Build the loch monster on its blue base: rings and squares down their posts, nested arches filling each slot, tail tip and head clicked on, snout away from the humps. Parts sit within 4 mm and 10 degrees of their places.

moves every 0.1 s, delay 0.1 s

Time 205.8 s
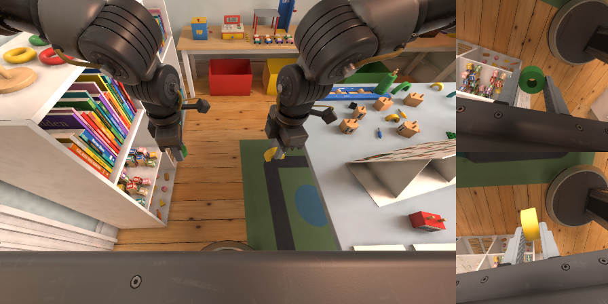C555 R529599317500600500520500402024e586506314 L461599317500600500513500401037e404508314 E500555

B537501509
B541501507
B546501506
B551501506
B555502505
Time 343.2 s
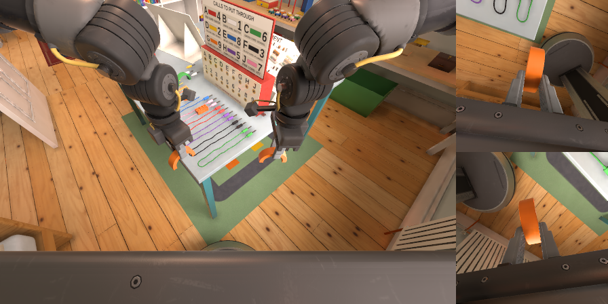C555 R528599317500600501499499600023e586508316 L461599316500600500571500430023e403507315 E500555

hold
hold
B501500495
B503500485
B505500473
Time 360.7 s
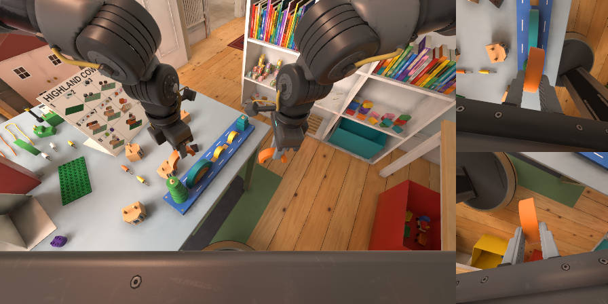C555 R529599316500600500499500600023e586508316 L461599316500600500571500429023e404506315 E500555

hold
hold
hold
hold
hold
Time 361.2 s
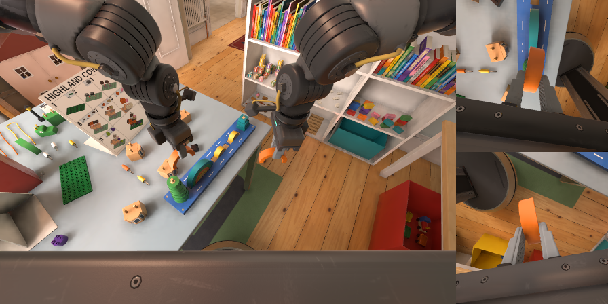C555 R529599316500600500499500600023e586508316 L461599316500600500571500429023e404506315 E500555

L509506512500498500500
L518514525500497500500
L527521538500495500500
L531524544500494500500
L533526547501493500500
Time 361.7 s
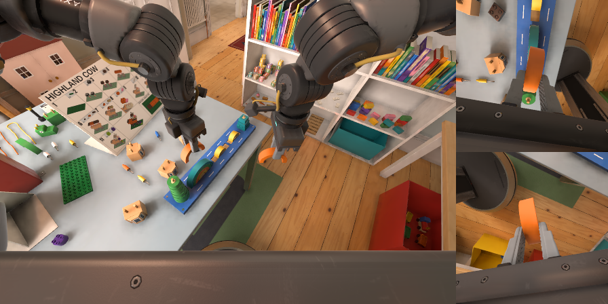C555 R529599316500600500499500600023e586508316 L469605327500600499574500433023e411511319 E500555

L534526547501493499500
L532529545501493499500
L529533540501494500500e541525508
L521539529501496500500
L513541518
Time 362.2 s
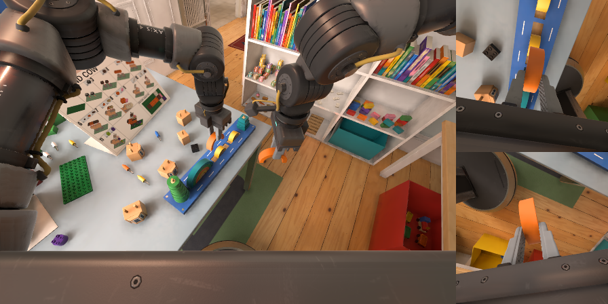C555 R529599316500600500499500600023e586508316 L483618347500600499581499441023e431524326 E500555

L505540508
L501533503
L500520500
L500507500501500500500
hold
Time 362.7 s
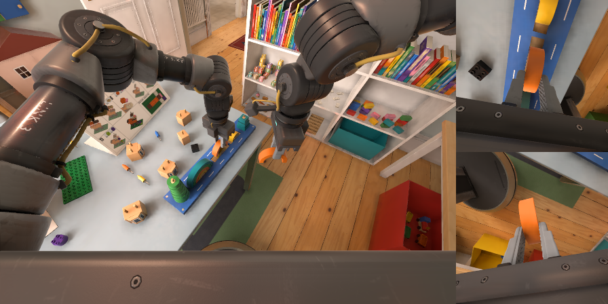C555 R529598316500600500499500600023e586508316 L487635352500600500582499442023e438537328 E500555

hold
hold
L499508500
L500516499
L500518499
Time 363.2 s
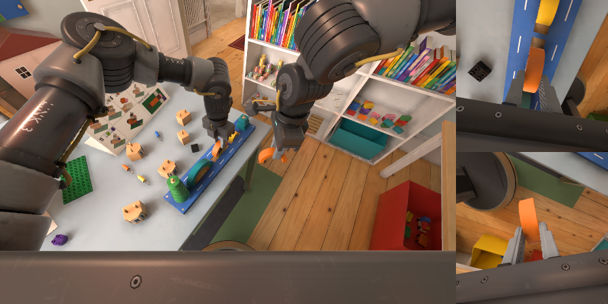C555 R529598316500600500499500600023e586508316 L487637352500600500582500443023e438538328 E500555

L500513500
hold
hold
hold
hold
L500500500500500500512
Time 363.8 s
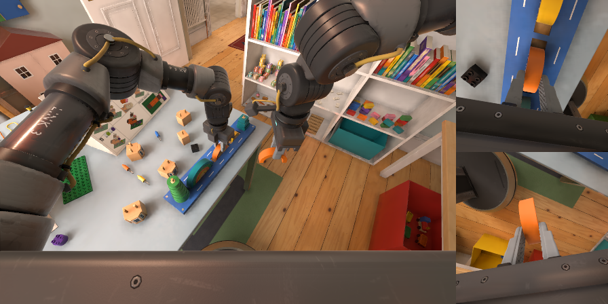C555 R529598316500600500499500600023e586508316 L487642352500600500582500443024e439542328 E500555

hold
hold
hold
L500491499
L499475499
L491461494500501500500
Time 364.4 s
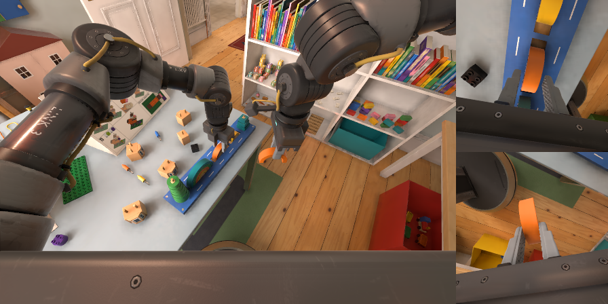C555 R529598316500600500499500600023e586508316 L487641352500600500582500443036e438541328 E500555

L479454485500504500500
R497502505500506500500 L467457477499508500500
R491505516500518500500 L458464471499510500500
R486509528500530500500 L453471467499510500500e448470487
R482512536500539500500 L451474466499510500500e448471483
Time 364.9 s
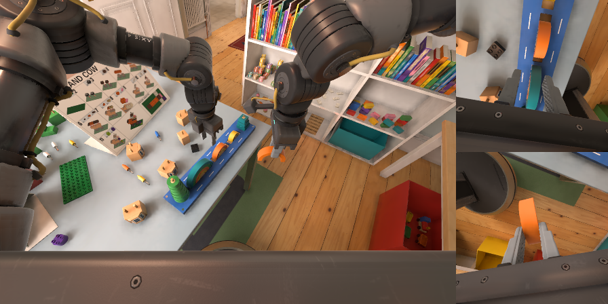C555 R527599319500600500510500599023e585509317 L475620344500600500576500435036e422525326 E500555

R481514540500544500500e474509510 L451474466499511500500
R480515541501546499500e471506509 L451473465499511500500
R480514542501547500500e471511509 L452473465499511501500
R480515542501547500500 L451474465499511501500
R480514542501546500500 L457477470499510501500
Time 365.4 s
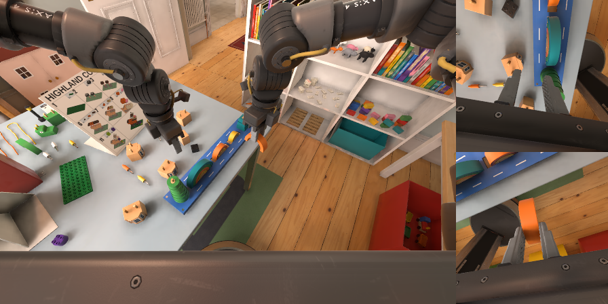C555 R518607339500600499576500565023e572515322 L451607327501600501563500422036e396512314 E500555

R480515542501547500500 L465481475499508500500
R480515542501547500500e463517506 L477487483499505500500
R480515542501546500500e459517504 L489494492
R481516540501546500500e458522503
R484520535501546500500
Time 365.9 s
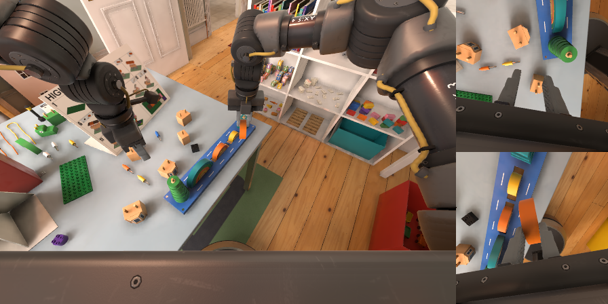C555 R509613358500600499600500497023e555525326 L436599316501600500553500415036e380507302 E500555

R487526527501536500500
R490534519501520500500
R494538512 L500500499
R497537506
R499527502500500500500
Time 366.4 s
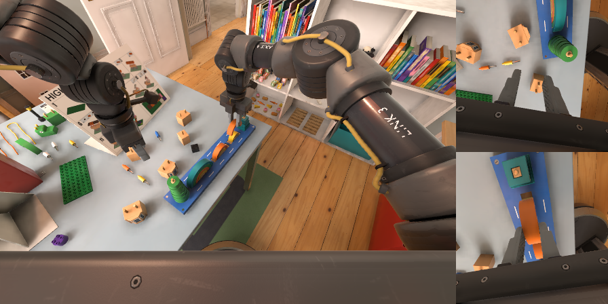C555 R502629373500600499582500443023e539541326 L435599316500600500553500415036e380507303 E500555

R500513499
hold
R500500499
hold
hold
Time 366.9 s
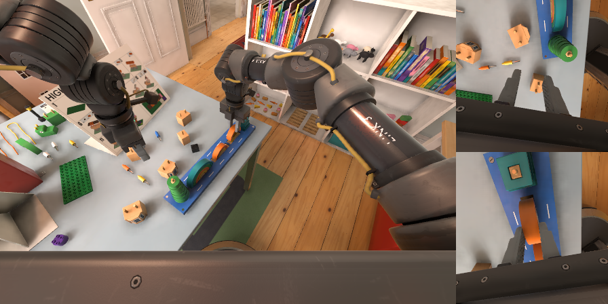C555 R501636373500600499582500442023e537546326 L435599316500600500553500415036e380507303 E500555

hold
R501508501
R501515502
R500517501
R500513500
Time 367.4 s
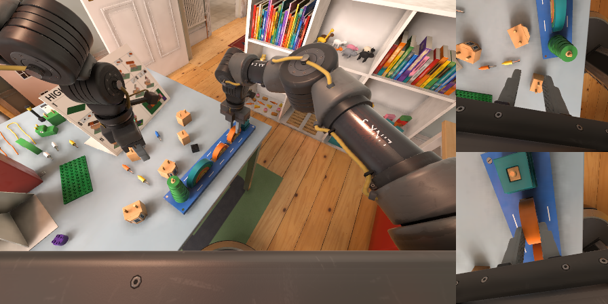C555 R502639374500600499582500443023e536549326 L435599316500600500553500415036e380507303 E500555

hold
R501503501
hold
hold
hold
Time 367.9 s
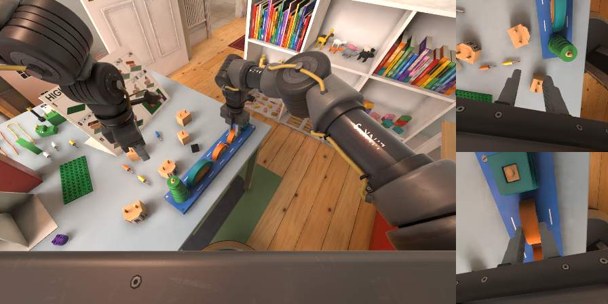C555 R502642374500600499582500442023e535552326 L435599316500600500553500415036e380507303 E500555

R500500501500500500513
hold
hold
hold
R500491499 L508500500500502500500
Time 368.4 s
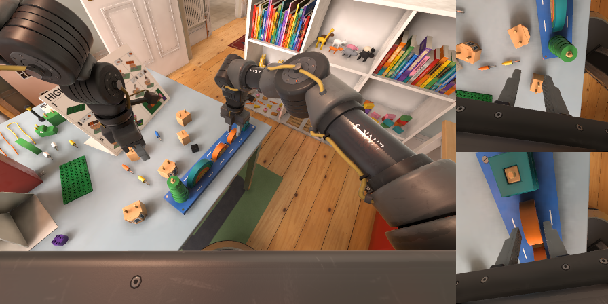C555 R502642374500600499582500442036e534552325 L435599316500600500553499415036e380507303 E500555

R501475498 L522500500500505500500
R506460491500497500500 L538499500500507500500
R512453477500491500500 L551499499500509501500
R519455464500485500500e553454504 L552499499500509501500e551492520
R523463453500481500500 L544500499500508500500e543494514
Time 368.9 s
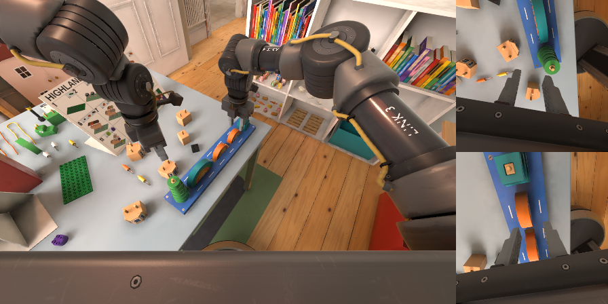C555 R504629370500600499585500447036e544540327 L449599316500600500546500411036e393506309 E500555

R525470447500479500500e551461495 L528500499501505499500
R524473445499478500500e545460490 L511500499
R524473445499478500500e540465488
R525473444499478500500
R526473445499478500500
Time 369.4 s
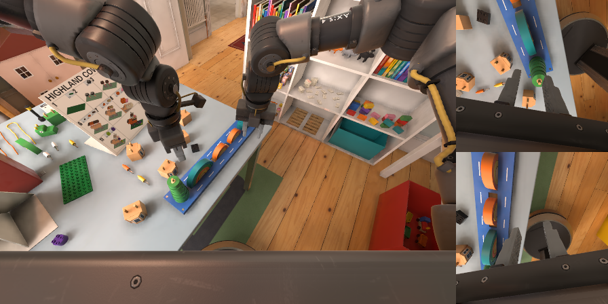C555 R517611342500600501599500484036e569520324 L461599316500600500539500408036e405504314 E500555

R527474445499478499500
R523477451499480499500
R518481460499484499500
R512487473498489500500e513486489
R506494487
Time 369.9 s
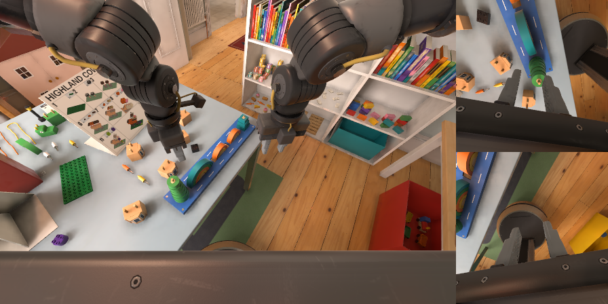C555 R527600320500600502599500515036e584509317 L461599316500600500539500408036e405504314 E500555

hold
R501501500
hold
hold
B498500498
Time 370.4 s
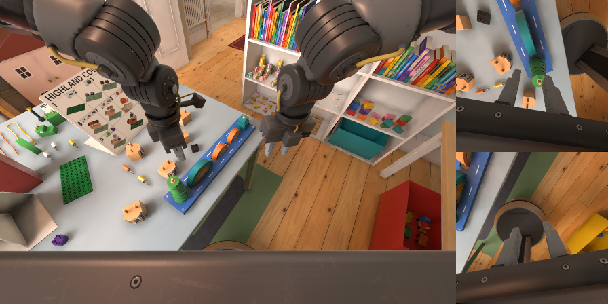C555 R529599316500600500598500519036e586507315 L461599316500600500539500408036e405504314 E500555

B493500495
B488500491
B483500488
B478500485
B473500482
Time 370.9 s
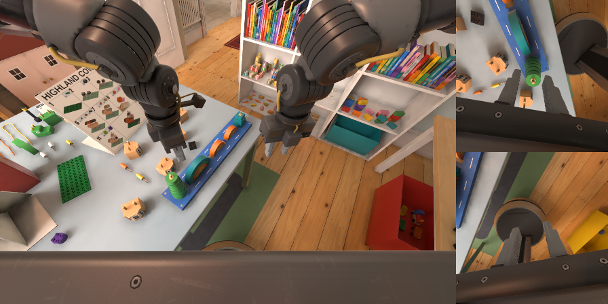C555 R529599316500600500598500519036e586507317 L461599316500600500539500408036e404504314 E500555

B469501478
B464501474
L501499499 B460501473
B456501470
B452502466
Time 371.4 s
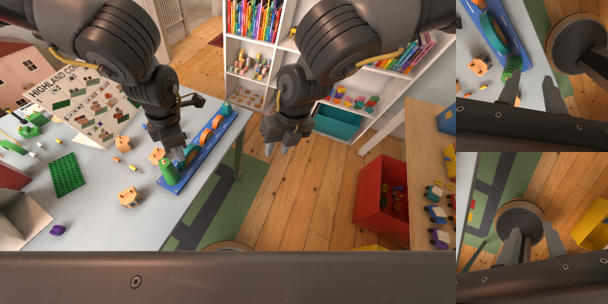C555 R529599316500600500598500519036e585507318 L461599316500600500539500408036e404504315 E500555

R500500499 B447502464
B444502463
B441502460
B439502457
L500500500 B435503455
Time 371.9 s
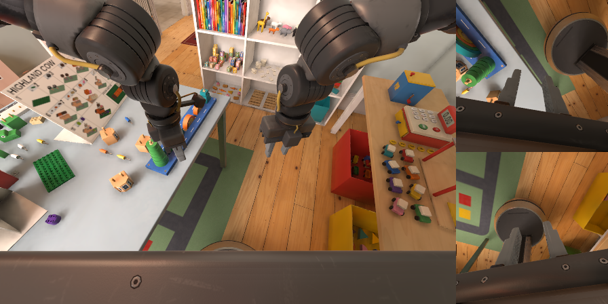C555 R529599316500600500598500519036e584507320 L461599316500600500539500408036e403504316 E500555

R500499499 B432503453
B430503452
B428503452
B427503450
B426504449
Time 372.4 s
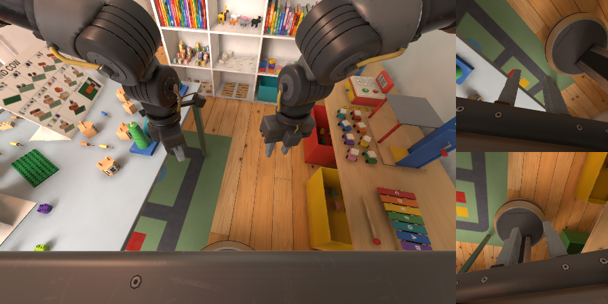C555 R529599316500600500598501519036e586507315 L461599316500600500539500408036e405504314 E500555

B425504448
B424504449
B424504449
B424504448
B424504449
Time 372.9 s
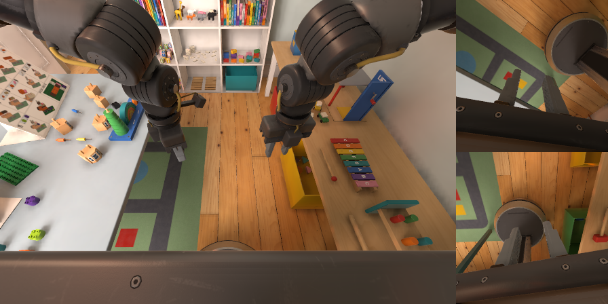C555 R529599316500600500598501519036e584507321 L461599316500600500539500408036e403504316 E500555

B425504450
B426504450
B427504451
B428504451
B431503454
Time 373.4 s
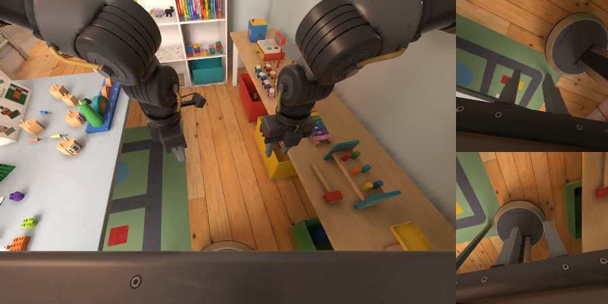C555 R529599316500600500598501519036e584507321 L461599316500600500539500408036e403504316 E500555

B433503455
B436503456
B438503458
B441503461
B444502463
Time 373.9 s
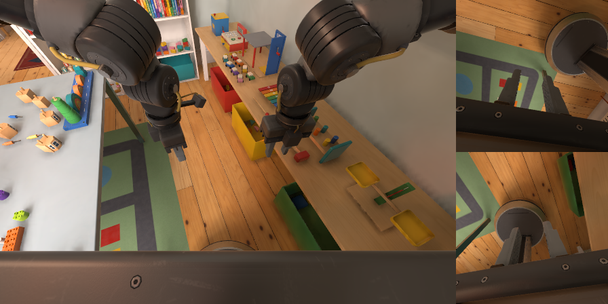C555 R529599316500600500598500519036e586507315 L461599316500600500539500408036e405504314 E500555

B449502466
B451502468
B456502470
B460501475
B465501478
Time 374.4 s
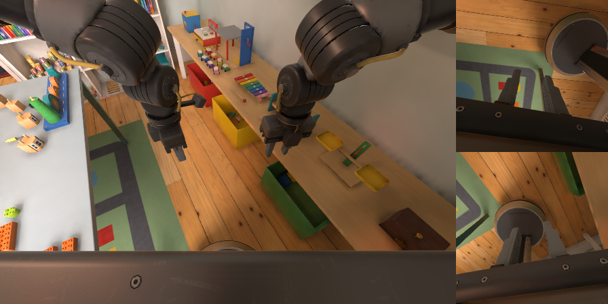C555 R529599316500600500598500519036e585507319 L461599316500600500539500408036e404504315 E500555

B469501481
B474501484
R499500501 B479501488
L499501501 B483501490
B488500494
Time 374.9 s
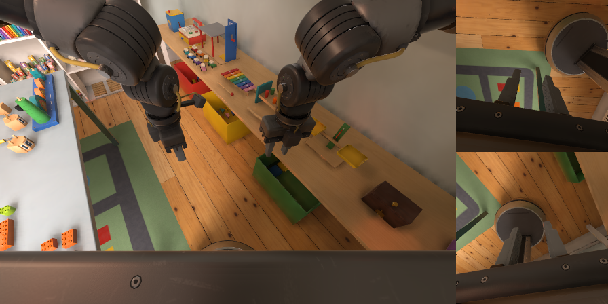C555 R529599316500600500598500519036e586507317 L461599316500600500539500408036e404504315 E500555

B493500497
hold
R500501501 B500500501
B500500506
B500500512
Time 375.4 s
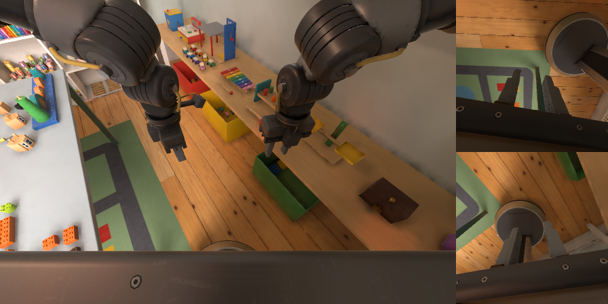C555 R529599316500600500598500519036e586507315 L461599316500600500539500408036e405504314 E500555

B499500519
B499500525
B499500530
R499500501 L499500500 B498500534
B498500539
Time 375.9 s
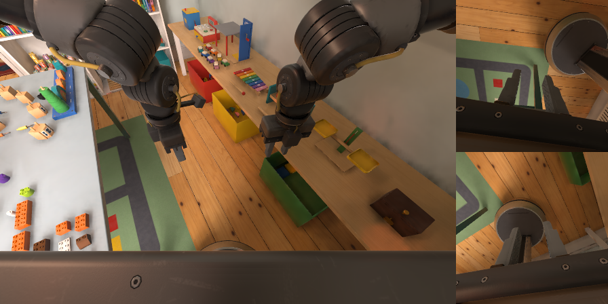C555 R529599316500600500598500519036e587507314 L461599316500600500539500408036e406504315 E500555

B498500545
B497500549
B497500553
B497500557
B497500562
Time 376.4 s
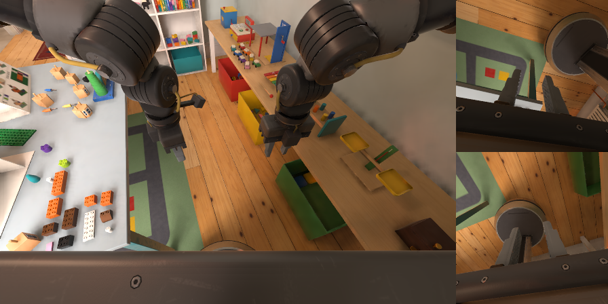C555 R529599316500600500598500519036e586507315 L461599316500600500539500408036e405504314 E500555

L499500499 B496500565
B496500569
R499499499 B496500572
B496500575
B496500578
